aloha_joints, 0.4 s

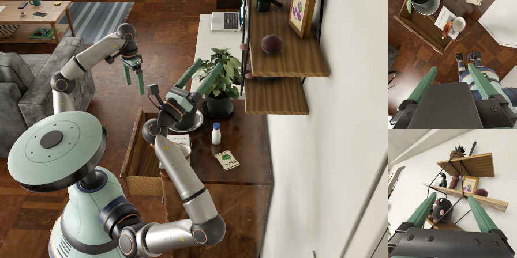R joints 148 47 -72 104 47 -70 -140, 374 -199 1598, 88 7 46, -8 -95 29, 80. L joints 164 18 -144 59 -26 115 -160, 382 232 1302, 0 0 -100, 0 -100 0, 80. Torso joints 298. Camera -210 -835 2139, 48 58 -67, 75 -66 -3
[2.861, 0.312, -2.520, 1.030, -0.459, 2.010, -2.784, 1.00, 2.586, 0.820, -1.265, 1.816, 0.822, -1.215, -2.443, 1.00, 0.298]

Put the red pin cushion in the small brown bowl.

[2.862, 0.312, -2.520, 1.030, -0.459, 2.009, -2.783, 1.00, 2.783, 0.544, -1.291, 1.326, 0.973, -1.617, -2.509, 1.00, 0.298]
